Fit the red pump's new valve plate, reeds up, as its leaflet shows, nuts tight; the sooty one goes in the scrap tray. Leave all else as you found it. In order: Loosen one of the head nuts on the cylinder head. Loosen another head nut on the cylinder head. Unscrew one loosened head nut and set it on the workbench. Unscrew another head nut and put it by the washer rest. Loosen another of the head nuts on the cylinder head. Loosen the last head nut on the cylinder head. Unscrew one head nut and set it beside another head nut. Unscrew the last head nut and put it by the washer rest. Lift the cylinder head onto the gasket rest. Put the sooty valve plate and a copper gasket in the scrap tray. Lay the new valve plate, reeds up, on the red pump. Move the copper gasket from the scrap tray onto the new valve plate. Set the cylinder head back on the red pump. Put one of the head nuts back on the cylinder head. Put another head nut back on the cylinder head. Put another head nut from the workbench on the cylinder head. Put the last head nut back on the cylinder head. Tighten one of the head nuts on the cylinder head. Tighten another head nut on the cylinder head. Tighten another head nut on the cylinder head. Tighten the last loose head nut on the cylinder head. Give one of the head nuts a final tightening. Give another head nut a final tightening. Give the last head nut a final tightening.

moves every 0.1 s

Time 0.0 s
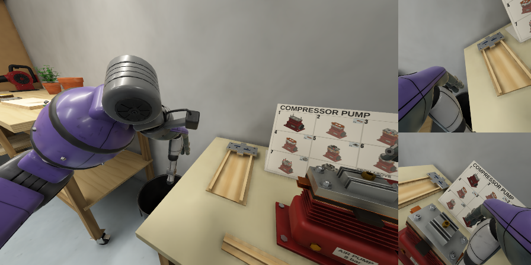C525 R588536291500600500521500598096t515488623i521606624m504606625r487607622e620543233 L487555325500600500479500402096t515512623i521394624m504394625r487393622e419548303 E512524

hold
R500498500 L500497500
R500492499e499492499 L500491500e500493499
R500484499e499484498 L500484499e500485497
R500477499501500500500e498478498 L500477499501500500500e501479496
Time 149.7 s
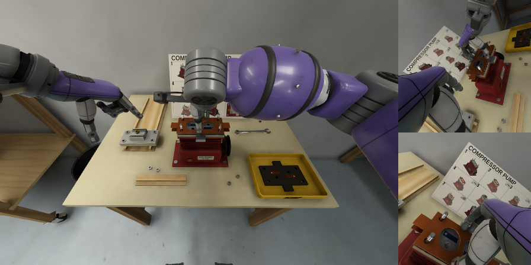C548 R500576331502600501503499600055t514511624i521580625m504584625r488575621e574537300 L450560311500600500431499427067t515510623i516398625m506457574r490459566e376530250 E500548

R500504500
hold
Rt502518498i499490499m500495499r500502500
Rt501506500i499500501m500502500r500510501
R500500500t501491500i500511500m500510500r500516501
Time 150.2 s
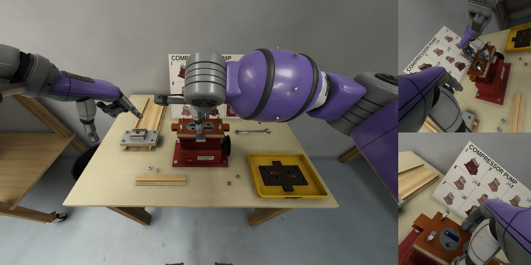C548 R500577331502600501503499600055t514513625i521581626m504585625r488581622e574537300 L450560311500600500431499427067t515510623i516398625m506457574r490459566e376530250 E500548

Rt501486500i500515500m500512500r500516500
Rt500483500r500512499
Rt500491500
hold
hold
Rt500501500
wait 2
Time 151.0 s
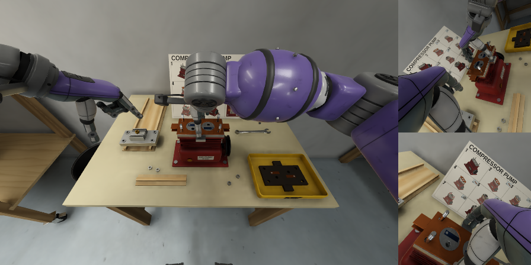C548 R500577331502600501503499600083t515498625i521596626m504596625r488596621e574537300 L450560311500600500431499427067t515510623i516398625m506457574r490459566e376530250 E500548

R500489500 L498505505501497500500
R501477500 L496511511501494500500
R506467497500498500500e506480499 L493519520500489500500
R514464494500495500500t500499500i500501500m500501500r500501500 L490526527500484500500
R527474488500489500500 L489530532500481500500
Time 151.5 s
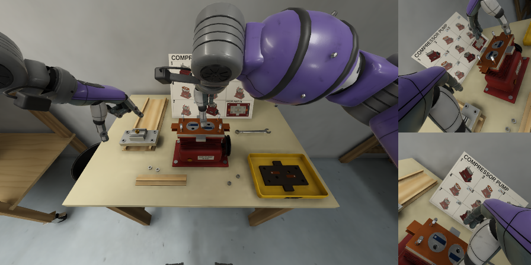C548 R504563329501600502498498600084t515497625i521596626m504596625r488597621e577530299 L447568321500600500446500416067t515510623i516398625m506457574r490459566e377532252 E500548

R539488483499483500500t500498500i500502500m500502500r500502500 L488532533500480500500
R546497480499481500500 L489532534501480500500
R547498479499480501500r500502500 L488532534501480500500
R546498479499481501500m500501500e555501450 L488532533501481501500
R546498479499481500500t500499500i500501500m500501500 L487533533501480501500
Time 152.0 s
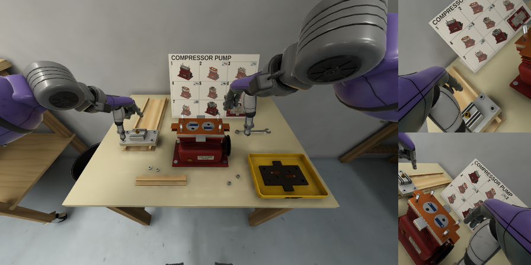C548 R527561319500600501464499593088t515496625i521598626m504598625r488599621e605532280 L441585338500600500478500402067t515510623i516398625m506457574r490459566e381538261 E500548

R546498480499481500500m500501500r500501500 L489530529501481500500
R545498480499481500500t500498500i500501500m500501500r500501500 L491529524501483500500e510511515
R542498482499482501500t500499500m500501500 L494527517501489501500e508508512
R536498484499485501500 L496522511
R524499490499490500500 L498513505
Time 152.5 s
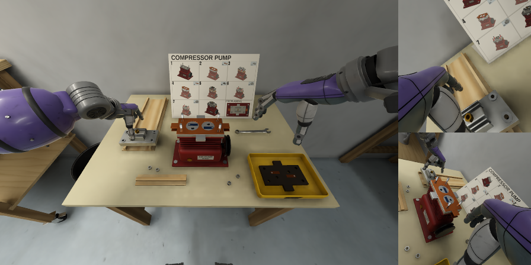C548 R548559309499600501438499578091t515494625i521599625m504599625r488600622e622531250 L437598348500600500498500400067t515510623i516398625m506457574r490459566e385543268 E500548

R514499494499494500500 L499505502500500500500
R506500498
L500500500
hold
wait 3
R500501500
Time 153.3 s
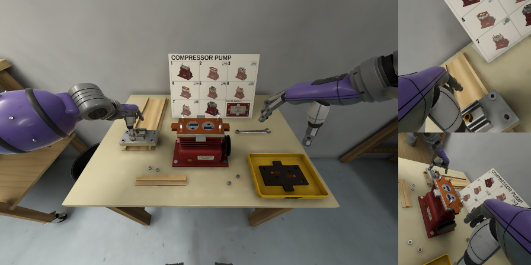C548 R550559308499600500435500576091t515494625i521599625m504599625r488600622e623530245 L437599348500600500498500400067t515510623i516398625m506457574r490459566e386544268 E500548

hold
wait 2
Lt500501500i500497499m500500501
Lt500507498i501490496m499496512r500501506
Lt500516492i503482491m498473535r499491529
Lt502522486i505477486m498435538r497453548
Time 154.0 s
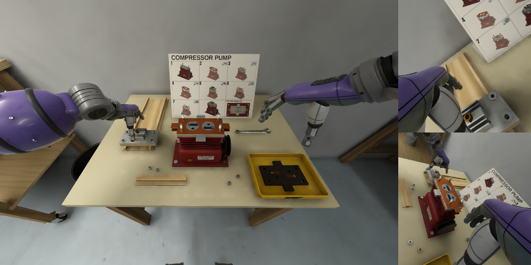C548 R550559308499600500435500576091t515494625i521599625m504599625r488600622e623530245 L437599348500600500498500400080t515517621i517391623m505452589r489460575e386544268 E500548

Lt502519486i504479485m499421521r498425537
Lt500511490i503487488m500442502r499424512
Lm500473494
Lt497502498m500489495
Lt499501499r500490494
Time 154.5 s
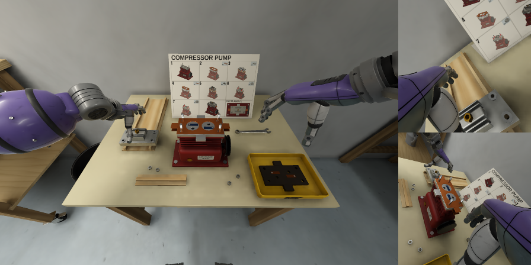C548 R550559308499600500435500576091t515494625i521599625m504599625r488600622e623530245 L437599348500600500498500400096t516536607i521370607m504373610r488376609e386544268 E500548

L499504499t499495505i500507506m500505505r500501503
L498511497500499499500t500489509i500513510m500512510r500508507
L498519496500498499500t500488509i500513510m500512510r500512509
L498523496500498500500t500489507i500513509m500512509r500513509
L498522497500498500500i500512508m500513508r500511507
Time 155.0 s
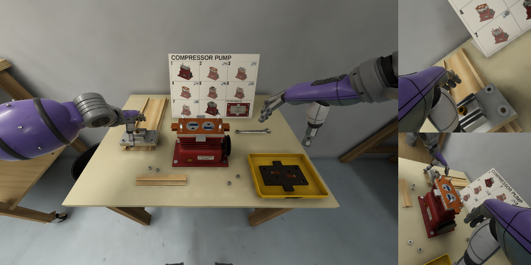C548 R550559308499600500435500576091t515494625i521599625m504599625r488600622e623530245 L437606347500600500500500400096t515524616i521384618m504383620r488384616e385546267 E500548

L499519498i500512507m500513506r500511506
L500513499t500497502i500507504m500507503r500505503
Lt500496503i500507503m500506501r500505501
Lt500492504m500503500r500504500
hold
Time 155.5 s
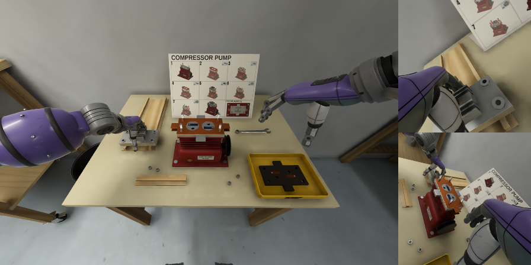C548 R550559308499600500435500576091t515494625i521599625m504599625r488600622e623530245 L436611346500600500501500400096t515517621i521397625m504397626r488396621e386548266 E500548

Lt500493503i500505500m500504500r500505500
Li500505500m500504500r500505500
Lt500497501i500504500m500504500r500506500
Lt500496501i500504500m500504500r500506500
Lt500492501i500504500m500504500r500506500
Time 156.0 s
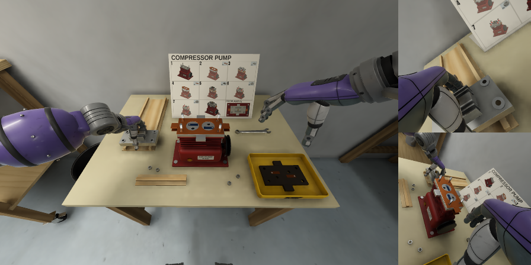C548 R550559308499600500435500576091t515494625i521599625m504599625r488600622e623530245 L436611346500600500501500400091t515509624i521404626m504402626r488403621e386548266 E500548

Li500504500m500504500r500506500
Lt500495500i500504500m500505500r500506500
Lt500496500i500504500m500505500r500505500
Lt500496500i500504500m500505500r500505500
Lt500496500i500504500m500505500r499500500
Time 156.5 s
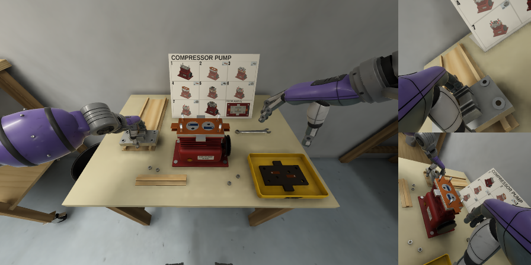C548 R550559308499600500435500576091t515494625i521599625m504599625r488600622e623530245 L436611346500600500501500400076t515500625i521410626m504409626r488410621e386548266 E500548

Lt500496500i500499500m500505500
Lt500496500m500505500r500499500
Lt500496500i500503500m500501499r500501500
Lt501484500i500510500m500505499r501503500
Lt501473499i500516500m500508499r500504500
Lt502469497i500517499m500510499r500505500
Lt502469497i500518499m500512499r500505500
hold
hold
Li499518499r500505500
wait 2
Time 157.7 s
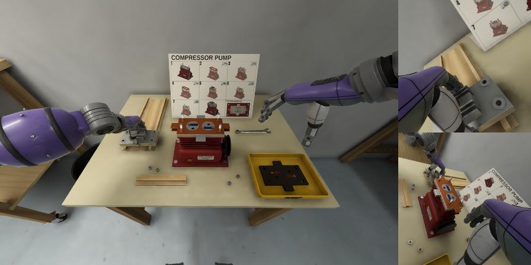C548 R550559308499600500435500576091t515494625i521599625m504599625r488600622e623530245 L436611346500600500501500400068t515496625i521412626m504412625r487412621e386548266 E500548

L500493500
L500484500
L500469501t500468496
L500456500
L500446500e496479500
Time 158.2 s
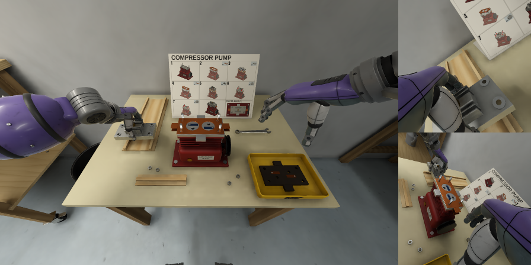C548 R550559308499600500435500576091t515494625i521599625m504599625r488600622e623530245 L436598346501600500501500400068t516496625i520413626m504412625r487412621e385545266 E500548

L501443499e497478501
L503442499e499480503
L507444499e503482508
L517447497e506483512
L528453494500501500500t498469496e511485518
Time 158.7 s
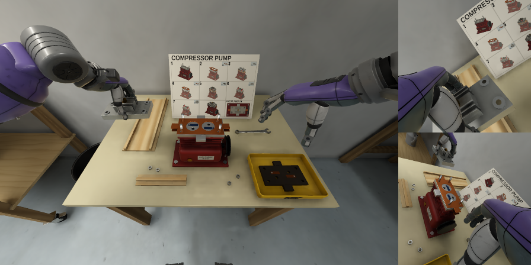C548 R550560308499600500435500576091t515494625i521599625m504599625r488600622e624531245 L441570345501600500501500400068t516496625i520413626m504412625r487412621e385535269 E500548

L540467491e516489524
L549479489e521492529
L554489488500501501500e525494531
L554495488e530497532
L555499488500501500500e532499531
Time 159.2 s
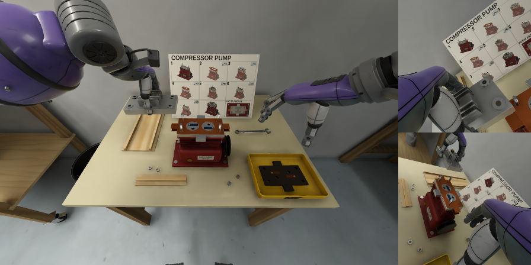C548 R550560308499600500435500576091t515494625i521599625m504599625r488600622e623530245 L467562339500600500500500400068t515496625i520413626m504412625r487412621e397531283 E500548

L555500487e536497530
L555499487500501500500e540496529
L554499488500501500500e541495526
L553500488
L548501489500501500500
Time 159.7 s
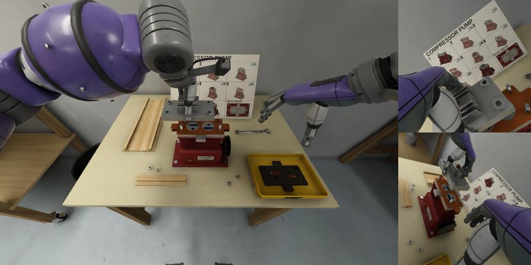C548 R550560308499600500435500576091t515494625i521599625m504599625r488600622e623530245 L495563332500600501498501400068t515496625i520413626m504412625r487412621e418530298 E500548

L532506492
L516510496
L505508499
hold
hold
hold
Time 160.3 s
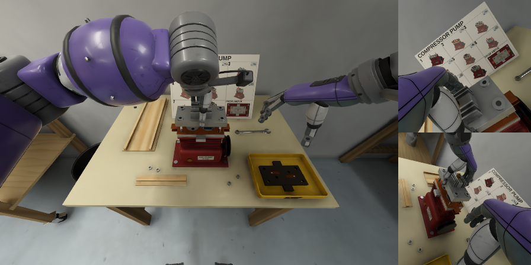C548 R550560308499600500435500576091t515494625i521599625m504599625r488600622e623530245 L502567331500600500498500400068t515496625i520413626m504412625r487412621e427532301 E500548

hold
hold
L499498499500500501500
L499499499
L500500500
hold
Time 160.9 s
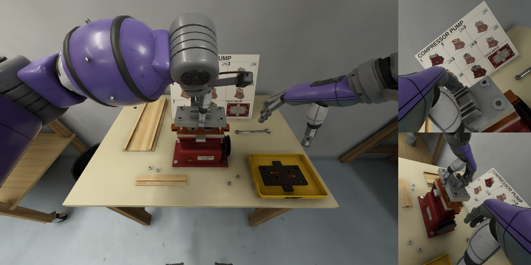C548 R550560308499600500435500576091t515494625i521599625m504599625r488600622e623530245 L502567331499600500498500400068t515496625i520413626m504412625r487412621e427532301 E500548

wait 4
L500498499
hold
L500498499
hold
hold
L500499500
L500500500
L500502500
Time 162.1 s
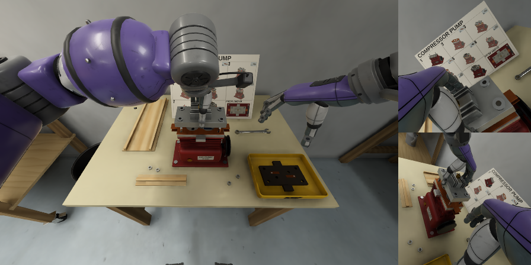C548 R550560308499600500435500576091t515494625i521599625m504599625r488600622e623530245 L502567331499600500498500400068t515496625i520413626m504412625r487412621e427532301 E500548

L500502500
L500503499
L500504499
L500505500
L500505500
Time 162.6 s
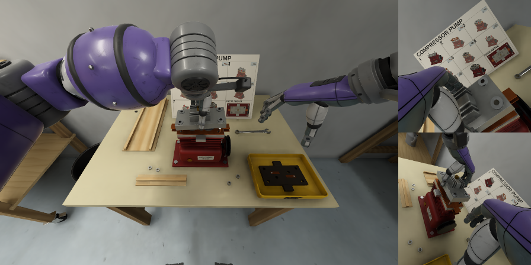C548 R550560308499600500435500576091t515494625i521599625m504599625r488600622e623530245 L502569331499600500498500400068t514496625i520413626m504412626r487412622e427533301 E500548

L501506499
L501505499501501501500
R500500499 L500504499
L500504499
L500504499
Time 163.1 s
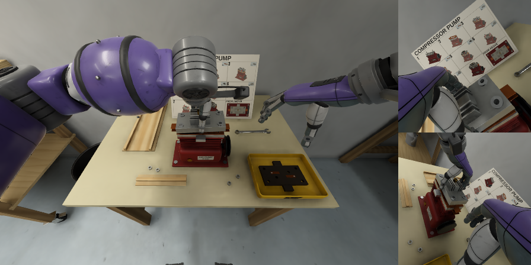C548 R550560308499600500435500576091t515494625i521599625m504599625r488600622e623530245 L502573331499600501497501400068t515495625i520412626m504412626r487412621e426535301 E500548

L500504499e499500500
L500504499500500500500e499500500
L500504499e499501500
Le500501500
L500502499t500476498i500513499m500508499r500503500
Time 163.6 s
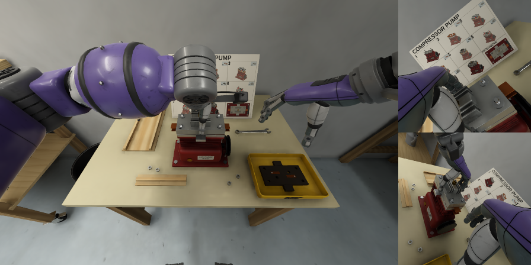C548 R550560308499600500435500576091t515494625i521599625m504599625r488600622e623530245 L502575331499600501497501400068t515495625i520412626m504412626r487412621e426535301 E500548

Lt500492500i500505500m500503500r500501500
Lt500501500i500499500m500499500r500499500
Li500499500m500499500r500499500
Lt500502500i500498500m500498500r500498500
L500500500t500502500i500498500m500498500r500498500
Lt500505500i500495500m500494500r500493500
Lt500509500i500493501m500490500r500491500
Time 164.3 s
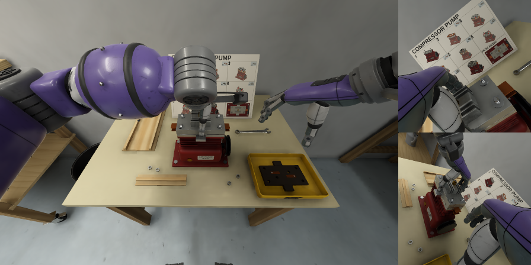C548 R550560308499600500435500576091t515494625i521599625m504599625r488600622e623530245 L502575331499600501497501400077t515500624i520408625m504408626r487408621e426536301 E500548

Li500493500r500491500
Li501495500
hold
hold
hold
L500491500
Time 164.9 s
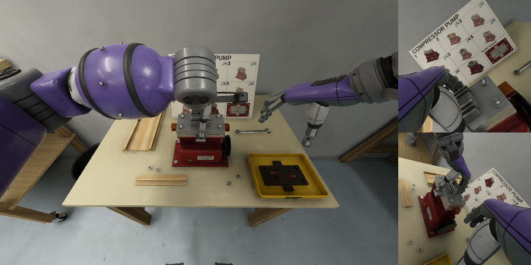C548 R550560308499600500435500576091t515494625i521599625m504599625r488600622e623530245 L502575331499600501497501400093t515507624i521399626m504399626r487399621e426536301 E500548

L499482500
L497471500
L493466500500502500500e494480498
L487472500500508500500
L481483500499513499500
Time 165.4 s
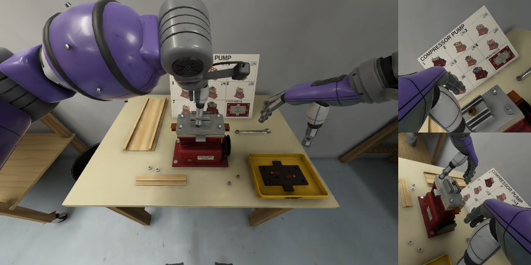C548 R550560308499600500435500576091t515494625i521599625m504599625r488600622e623530245 L499562331499600501493501400093t515507624i521400626m504399626r487399621e423529300 E500548

L478492501499514499500
L478495501500513499500
L484496500500510500500
L489498500499507500500
hold
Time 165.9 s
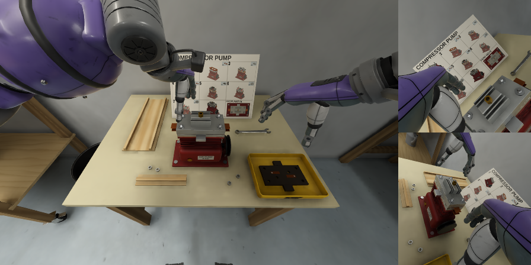C548 R550560308499600500435500576091t515494625i521599625m504599625r488600622e623530245 L490559331500600501472501404093t515507624i521400626m504399626r487399621e410530294 E500548

hold
L500500500
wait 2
Li499499500m500506499r501501500
Lt500502499i497497499m500529493r500518499
Lt500504499i495496498m501550472r501548484
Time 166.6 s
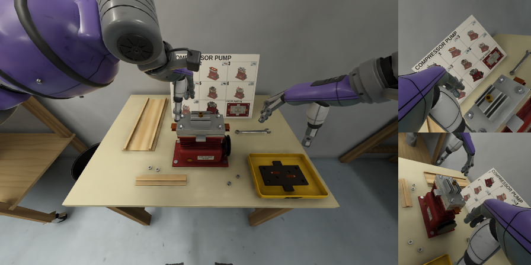C548 R550560308499600500435500576091t515494625i521599625m504599625r488600622e623530245 L489559331500600500472500404085t515508624i519398625m504418622r487410621e410530293 E500548

Lt500505499i495497499m502548457r502557460
Li498496498m500527462r503540447
Li498494498m500509477
Li498497499m501502490
Lm501501494
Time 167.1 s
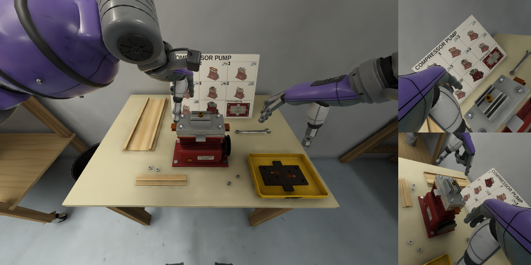C548 R550560308499600500435500576091t515494625i521599625m504599625r488600622e623530245 L489559331500600500472500404072t515512623i516394624m506456577r490460567e410530293 E500548

hold
Ri499501500m500497500
Rt500498499i497503499m500481495r500486500
Rt500496499i495505499m501455479r500460489
Rt500494499i495505499m502450457r502442461
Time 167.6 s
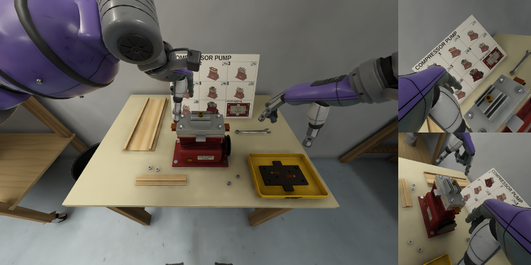C548 R550560308499600500435500576079t515491624i517604624m504566614r488572617e623530245 L489559331500600500472500404072t515512623i515394624m507456574r490460567e410530293 E500548

Rm502467458r502457451
Rm501487473r502481457
hold
Rm500499495
hold
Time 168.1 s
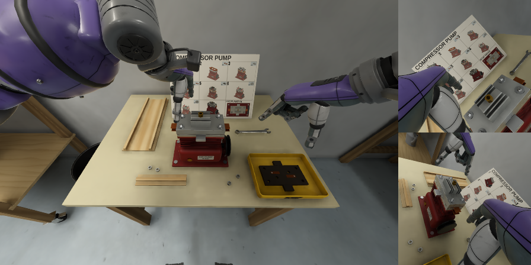C548 R550560308499600500435500576071t515488623i515604624m506544576r490540567e623530245 L489559331500600500472500404072t515512623i515394624m507456574r490460567e410530293 E500548

Rr500500499
hold
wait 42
R493501498498499502500t500504501i500499500 L493500498500502498500t500495501i500501500
R484502495495499506500t500512502i499493501 L484501496499506497500t500489502i500506502
R472506491492498511500t500515501i499489501 L471502492497510494500t500485501i500511502
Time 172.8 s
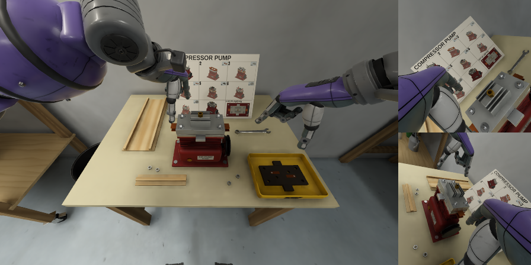C548 R546560307494600495434499575060t515495624i515597626m506544575r490540566e623531247 L485559330503600499466500406062t515505624i515399625m507456574r490460567e406531291 E500548

R465510489489497514500t500514497i500491500 L462502489495514492500t500487497i500512501e455509461
R464519488488497515500t500511492 L453504485494517490500t500489493e449509448
R469528490490497514500t501512484i501494491 L449505484494519488500t500490485e455507443
R478541492494498509500t501510486i500491486 L449507485494520487500t501490485i500505490
R486549495t501510490i501490483 L453511487494520488500t501490489i500509486
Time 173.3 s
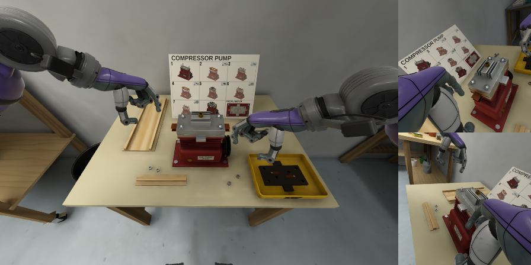C548 R530575301474594479431497572032t516515609i515582616m506544575r490540566e621537252 L461562322520597485438501421035t516486610i515415622m507456574r490460567e383536266 E500548

R493555498t501511496i501490489 L460521489495516490500t502488495i501510483
R498557500t501508498i502490495 L468531491496512492500i501510489
R500556500i501490499e498515500 L480542494t501495499i502510495
R501556500t500500499i500495500e497515502 L489550497499502499500t500500499i502510499
R501551500t500499500i500495500 L496553499i501505500
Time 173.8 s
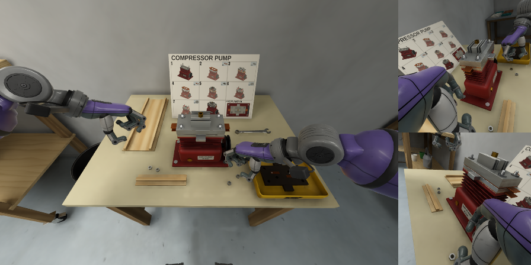C548 R529604301473594479431497572017t517524606i517569608m506544575r490540566e620545253 L449582318526594478428504431018t517476606i517431608m507456574r490460567e377539252 E500548

R501546500t500499500 L498555499i500505500
R500531500t500503500 L500554500t500499500
R500519500t500504500 L500555500t500497501e504514504
R500508500t500501500i500498499 L500550500t500496501
Rt500503499i501495498m500500498r500500498 L500543500t500499500i500502500
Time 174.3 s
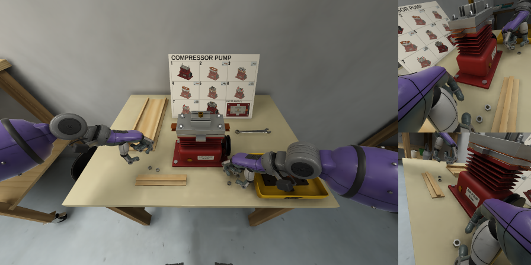C548 R528616300473594479431497572014t517526606i517566608m506544574r490540566e618551254 L449609318526594477428504431014t517474607i517434608m507456574r490460567e379547253 E500548

Rt500499500i500499500m501500500r501500500 L500530499t500497498i501504498m500500498r500499498
Rt500503499i500497499m500500499r500500499 L500518500t500500499i500501500m499500500r500500499
Rt500501501i499502501m500500501r500500501 L500507500t501498500i500499500
Ri500502500 Lt500499501m500500501r500500501
hold
Ri500501500
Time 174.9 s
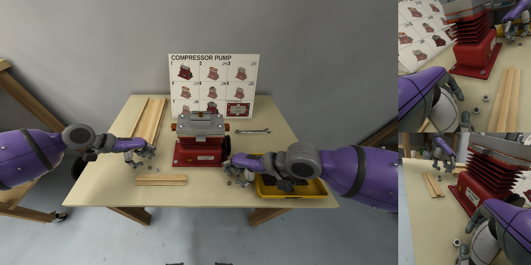C548 R529616300474594479431497572011t517528607i518566607m506543574r490540566e618551254 L449616318526594478428504431011t517472606i518434608m506457574r490460566e380551254 E500548

L501500500
R500500500500497500500 L504504496
R499501500500494500500 L507508492500501500500
R498502499500490500500 L507510491
R497504499499486500500 L506509493
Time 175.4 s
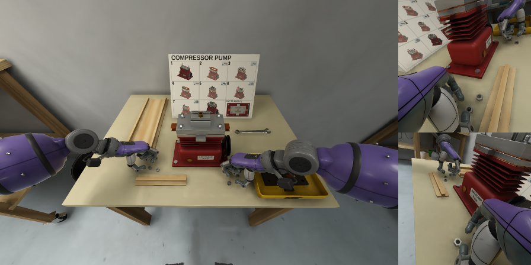C548 R528617300476594476424497565012t517528607i518566608m506543574r490540566e617551255 L452619315526594478427504432011t517472606i518434608m506457574r490460566e380552253 E500548

R496504498499481501500 L504509496
R495504498500479501500 L501509498
R495504498500479500500 L500506500
R496504498500481500500
R497503499500485500500 Lt500501500
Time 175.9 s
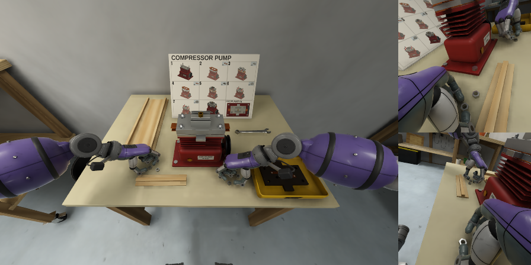C548 R526619299485594469406496534012t517528607i518566608m506543574r490540566e612555263 L452622314526594477427503432011t518472606i518434608m506457574r490460566e381553253 E500548

R498504499500490500500
R499507499500494500500
R500509499t501503499i500498500 Lt500498501i500503500
R500507500t500505499i500495500e499499502 Lt500496501i500505500
hold
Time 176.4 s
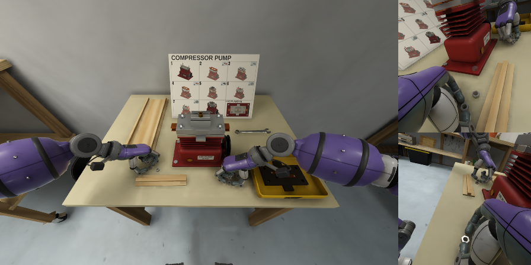C548 R526622299487594468404496527007t518531606i518563608m506543574r490540566e610557265 L452622314526594478427503432008t518470606i518438608m506457574r490460566e381553254 E500548

Ri501495500 Lt500496500i501505500
Rt500501501i501495500 Li501505500
Rt500501501i501495500 Li501505500
Rt500502501i500495500 Lt499498500i500505500
Rt500499500i500499499 Lt500501500i500501499
